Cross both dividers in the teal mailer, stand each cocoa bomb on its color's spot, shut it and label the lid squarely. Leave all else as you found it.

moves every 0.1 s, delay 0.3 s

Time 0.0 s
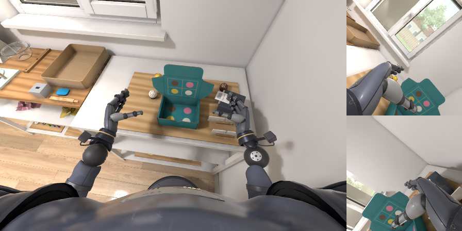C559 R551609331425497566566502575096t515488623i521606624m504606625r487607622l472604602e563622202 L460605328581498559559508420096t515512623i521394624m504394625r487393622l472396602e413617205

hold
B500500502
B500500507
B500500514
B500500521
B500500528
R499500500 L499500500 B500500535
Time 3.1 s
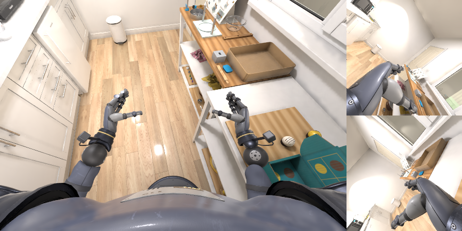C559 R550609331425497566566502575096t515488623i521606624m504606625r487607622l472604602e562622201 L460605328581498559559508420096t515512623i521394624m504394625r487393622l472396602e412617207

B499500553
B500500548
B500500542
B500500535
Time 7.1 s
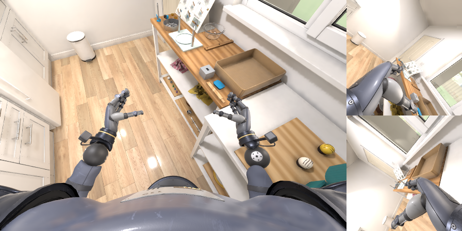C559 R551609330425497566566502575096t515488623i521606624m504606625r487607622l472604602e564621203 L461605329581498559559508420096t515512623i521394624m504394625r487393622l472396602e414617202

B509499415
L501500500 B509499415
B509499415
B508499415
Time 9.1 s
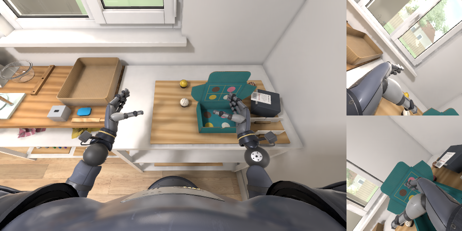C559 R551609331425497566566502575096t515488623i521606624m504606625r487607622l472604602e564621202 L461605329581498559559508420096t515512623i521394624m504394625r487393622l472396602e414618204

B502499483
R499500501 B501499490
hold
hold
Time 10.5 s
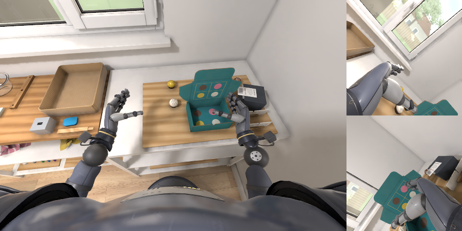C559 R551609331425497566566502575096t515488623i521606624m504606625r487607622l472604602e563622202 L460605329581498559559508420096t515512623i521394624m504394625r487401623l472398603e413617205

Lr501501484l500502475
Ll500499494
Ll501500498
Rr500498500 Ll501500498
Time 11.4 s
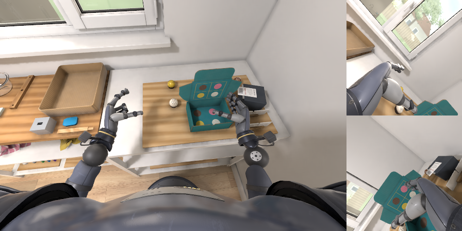C559 R551609331425497566566502575096t515488623i521606624m504606625r487599622l472602604e563622202 L460605329581498559559508420096t515512623i523394624m506394625r490460567l479462561e413617205

Rr501499486l500498475
Rr500501497l500501494
Rr500500499l501500498
R501499500500500501500r500500499l501500498
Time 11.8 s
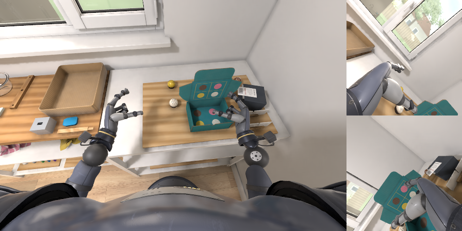C559 R551609331425497566566502575096t515488623i523606624m506606625r490540570l479537569e563622202 L460605329581498559559508420096t515512623i523394624m506394625r490460567l479461560e413617205

R502498500500500505500
R504496501500500509500
R507494501500500513500e509500501
R511492502500500518500e514499501
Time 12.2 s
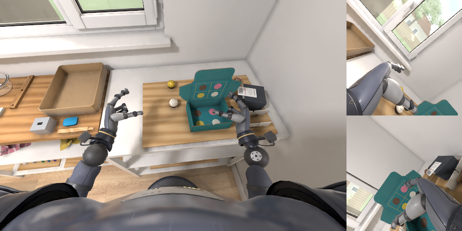C559 R551609331425496566566503575096t515488623i523606624m506606625r490540566l479538561e563622202 L460605329581498559559508420096t515512623i523394624m506394625r490460567l479461560e413617205

R514491502499499522500e514499501
R517489502499499526500e515499502
R520489503498499531500e517498502
R524489504498499535500e519498503
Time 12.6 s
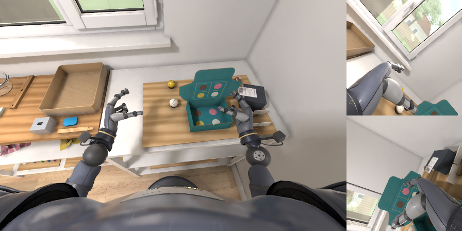C559 R555605332428480566564518575096t515488623i523606624m506606625r490540566l479539560e566622203 L460605329581498559559508420096t515512623i523394624m506394625r490460567l479461560e413617205

R528490505498499538500e521497504
R532492506497499540500
R535494507496499543500
R537496507496499546500
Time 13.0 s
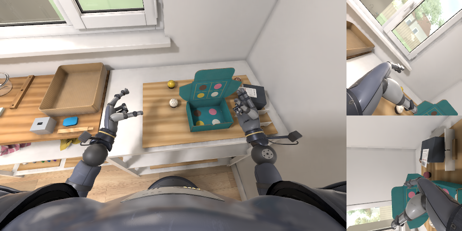C559 R565599333444450566546548575096t515488623i523606624m506606625r490540566l479539560e574621204 L460605329581498559559508420096t515512623i523394624m506394625r490460567l479461560e413617205

R538500508495499549500
R539504509494499551500
R539508510494500552500
R538511510494500553500
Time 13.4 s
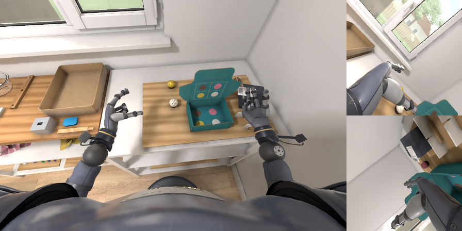C559 R582597336484430570504570571096t515488623i523606624m506606625r490540566l479539560e583619206 L460605329581498559559508420096t515512623i523394624m506394625r490460567l479461560e413617205

R535514510493501553500
R530517509493501553500
R526518509493502553500
R522518508492503552500
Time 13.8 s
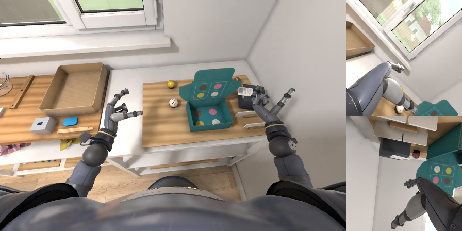C559 R600601341535445576451559564096t515488623i523606624m506606625r490540566l479539560e596615209 L460605329581498559559508420096t515512623i523394624m506394625r490460567l479461560e413617205

R517518507491504551500
R512517506491505549500
R508515504491506547500
R504512503492506545500
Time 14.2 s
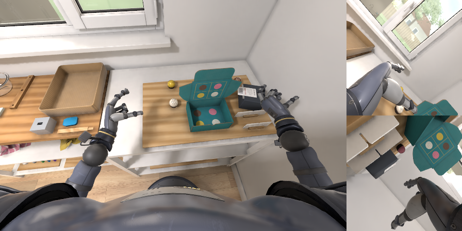C559 R612611345562495578423515562096t515488623i523606624m506606625r490540566l479539560e607609213 L460605329581498559559508420096t515512623i523394624m506394625r490460567l479461560e413617205

R501509503492507542500
R498507502491507538500e516486509
R496505501491507534500e516484509
R496503500492506531500e513486507
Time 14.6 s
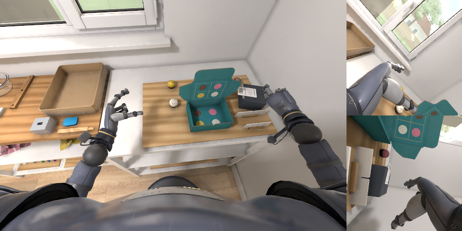C559 R615619347554547570434472570096t515488623i523606624m506606625r490540566l479539560e615602217 L460605329581498559559508420096t515512623i523394624m506394625r490460567l479461560e413617205

R495501500493506527500e511488506
R495500500493506523500
R495499500494505519500
R496499500496503515500e506492504
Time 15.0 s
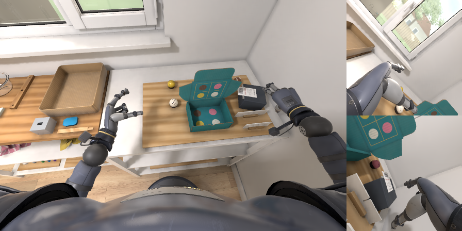C559 R612622346528577557460455580096t515488623i523606624m506606625r490540566l479539560e622597221 L460605329581498559559508420096t515512623i523394624m506394625r490460567l479461560e413617205

R497500500497502511500e506493503
R498500500498502507500
R499499500499501503500
hold
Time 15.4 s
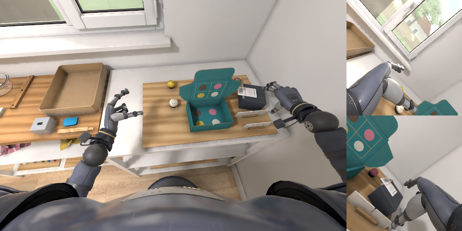C559 R610622346510586549477454586096t515488623i523606624m506606625r490540566l479539560e625593223 L460605329581498559559508420096t515512623i523394624m506394625r490460567l479461560e413617205

hold
R500501499499500501500t500501500i500498501m500499500 L501499500500501500500t500499500i500502500m500501500
R501503496496500503500t500509501i500488501m500491500 L509495499502504502500t500491501i500512501m500509500
R501506493492501506500t500512501i500486501m500488500 L519491499505509504500t500488501i501515501m500512500
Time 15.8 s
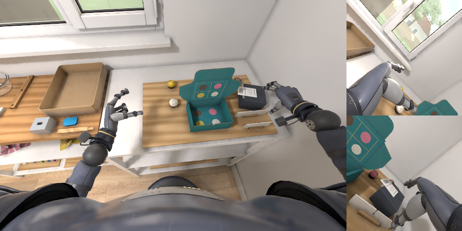C559 R609622346507587548481454587096t515488623i523606624m506606625r490540566l479539560e625592224 L460605329581498559559508420096t515512623i523394624m506394625r490460567l479461560e413617205

R502508491489501508500t500514501i501489500m500488500 L526487499507512506500t500486501i501513500m500512500
R503510490487500510500t500510501i501490500m500488500 L529486499508514507500t500489500i500512500m500512500
R503510489486500511500t500507500i500489500m500488500 L530485498509515508500t500489500i500512500m500512500
R503510489486500511500t500506500i500489500m500488500 L529486498509516508500t500487500i500513500m500512500
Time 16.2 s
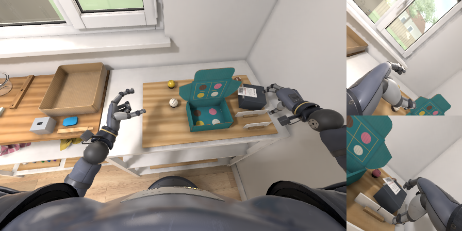C559 R609624344501591541484460590082t515498624i523592626m506596625r490540566l479539560e627589224 L466602328586498551551514415081t515502624i524408625m506404625r490460567l479461560e409617209

R503510489486499511500t500507500i500489500m501488500 L527486498509516508500t500488500i500512500m500512500
R503511488486498511500t500510500i500488500m501488500 L526487499508516507500t500489500i500510500m501512500
R503513487486498511500t500510500i500488500m500488500 L526488499508515507500t500491500i500505500m501511500
R504514486487499511500t500510500i500494500m500495500e503493506 L524488499509515507500t500496500i500503500m500505500
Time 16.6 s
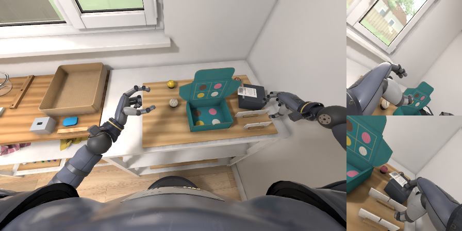C559 R610629338486597521489477597058t515508625i524580626m506581625r490540566l479539560e633579226 L479596327595504531529530409051t515487625i524423625m506419625r490460567l479461560e398615223

R504511487489499510500t500510500i500496500m500495500e502496505 L520490499508513506500t500497500m500503500
R503508490492498507500t500502499i500497499m500497499l500501499e501499504 L515493500505510504500t500499500
R501504494496499504500t501511497i499493498m500491498r500500498l500500498e500500502 L508496500503505502500t500492498i499504499m500505498r500500498l500499498
Rt500502500i500499500m500499500r500500499l500500499 L502498500t500498500i500501500m500501500r500500499l500499499
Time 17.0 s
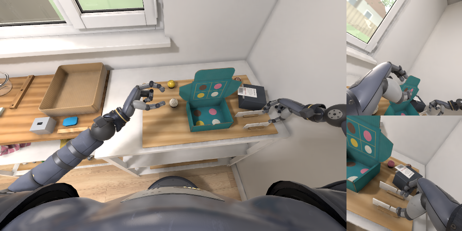C559 R611634332471596501489495599034t515520625i524568626m506569625r490540566l479539560e635574229 L490591325599511510505544410032t515478625i524431625m506430625r490460567l479461560e388608242

Rt501511498i499497499m500497499r500500499l500500499 Lt500493498i500503499m500503499r500500498l500500498
Rt499499501i500504501m500503501r500500501l500500501 Lt500502501i500498501m500498501r500500501l500500501
R500502500t499499501
R500512500500500499500 Ll500500501
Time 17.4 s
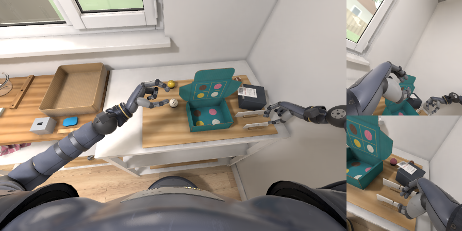C559 R611636329466594496488500599022t516527624i523563625m507564625r490540565l479539559e635574230 L494590325599513504498547412025t515473624i523433625m506433625r490460565l479461559e386605251

R500521499
R499523499
R500520500
R500512500
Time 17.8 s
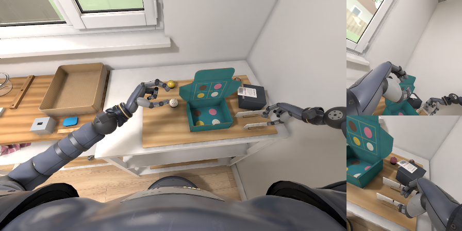C559 R611639329466594496488500599024t515527625i523566625m507566625r490540566l479539560e635575231 L493590325599513505498547412028t515475625i523432626m506432625r490460566l479461560e386605250

hold
hold
hold
Rt500506500i500495500m500495500
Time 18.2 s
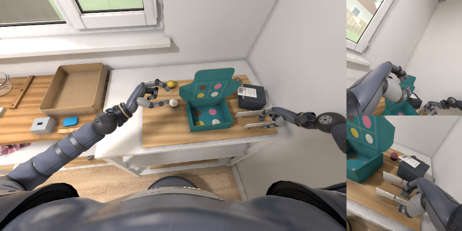C559 R611646329466594496488500599024t515527625i523566625m507566625r490540566l479539560e634579231 L493590325599513505498547412028t515475625i523432626m506432625r490460566l479461560e386605250

hold
Rt500506500i500494500m500495500
Rt500505500i500494500m500495500
Rt500505500i500494500m500495500
Rt500505500i500494500m500495500
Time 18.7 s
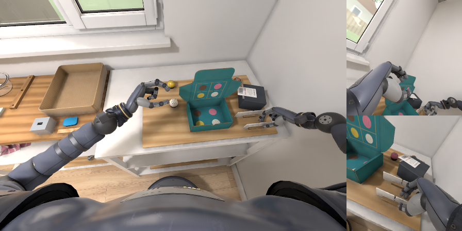C559 R611646329466594496488500599015t515532625i523562626m506562625r490540566l479539560e634579231 L493590325599513505498547412028t515475625i523432626m506432625r490460566l479461560e386605250

Rt500505500i500494500m500495500
Rt500505500i500494500m500495500
Rt500503499i500497499m500499499
Rt501510496i499495497m499497498r500500498l500501498
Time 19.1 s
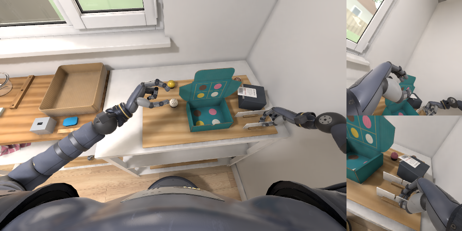C559 R611646329466594496488500599003t515538625i524555626m507556625r490540566l479539560e634579231 L493590325599513505498547412028t515475625i523432626m506432625r490460566l479461560e386605250

Rt502516493i498493496m499495496r500500497l501500497
Rt502519493i498493496m499494497r500500497l501501497
Ri498491496m500493497r500500497l501501497
Rr500500497
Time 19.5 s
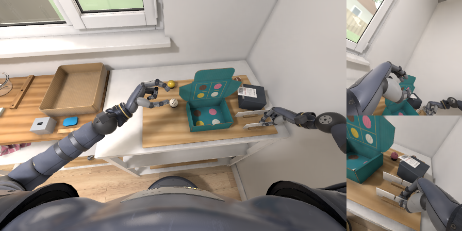C559 R611646329466594496488500599000t515539625i524553626m506553625r490540565l478539559e634579231 L493590325599513505498547412028t515475625i523432626m506432625r490460566l479461560e386605251

Rr500500497l500500498
Ri497490496r500500497l500500498
R499493500
R499481500r500501497l500501498
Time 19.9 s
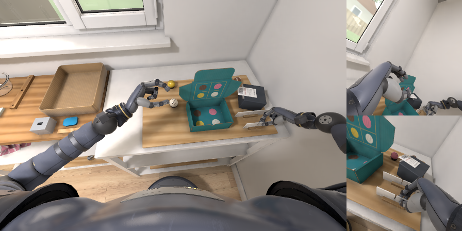C559 R611646329466594496488500599000t515540624i525553626m507553625r490540561l479540555e634579232 L493590325599513505498547412028t515475625i523432626m506432625r490460566l479461560e386605251

R497470500501500503500
R490464500502501508500
R479464499504501513500r500501499l500501498
R467468499505501516500e495509489
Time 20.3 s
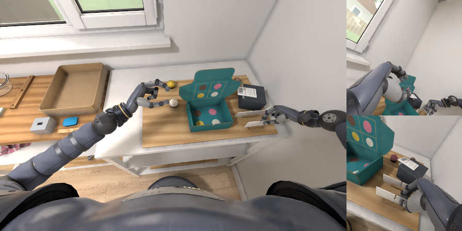C559 R611641329466594496488500599000t515540624i524553626m507553625r490540558l478541553e634577231 L493590325599513505498547412028t515475625i523432626m506432625r490460566l479461560e386605250

R459474500505500517500
R454478500505499517500r499502499
R453480499506499517500
R455482498506499518500
